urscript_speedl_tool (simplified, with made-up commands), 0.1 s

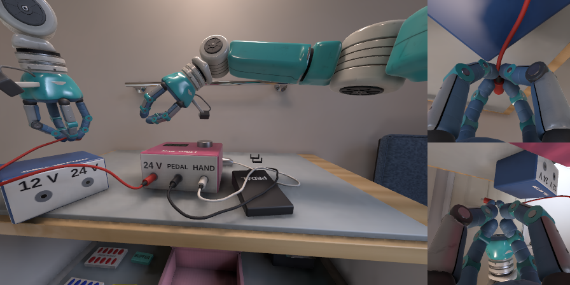R -156 4 349, -76 64 -13, -24 -46 -86, 8, tips 0 -11 123, 11 0 123, 0 11 123, -11 0 123. L -322 47 314, -5 98 18, -48 14 -87, 10, tips 0 9 121, 8 0 121, 0 -14 122, -15 0 122. Base. Camera 164, 0 19 98, 100 0 0

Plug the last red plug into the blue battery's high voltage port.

right: speedl(in_tool([0.000, 0.000, 0.000, 0.00, 0.00, 0.00]), a=5)
right: rq_move(238)
right: set_thumb([0.000, 0.000, 0.000])
right: set_index([0.000, 0.000, 0.000])
right: set_middle([0.000, 0.000, 0.000])
right: set_ring([0.000, 0.000, 0.000])
left: speedl(in_tool([0.193, 0.032, -0.041, 0.07, -0.25, -0.51]), a=5)
left: rq_move(255)
left: set_thumb([0.000, 0.000, 0.000])
left: set_index([0.000, 0.000, 0.000])
left: set_middle([0.000, 0.000, 0.000])
left: set_ring([0.000, 0.000, 0.000])
set_base([0.000, 0.000, 0.00])
